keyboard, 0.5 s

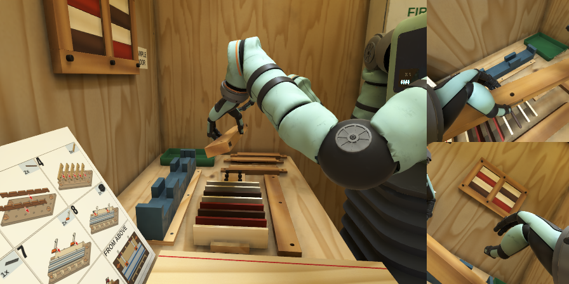R 61 82 814, -73 66 -18, -68 -72 13, 36, tips 13 15 104, 18 63 105, 3 64 105. L 42 141 659, 38 83 41, 93 -34 -16, 39, tips 12 -14 104, 17 -65 105, 3 -65 105. Base. Camera 353, 0 24 97, 100 1 0

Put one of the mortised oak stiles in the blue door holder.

R> d17 f10 s41 k12 q15 j8 L> x15
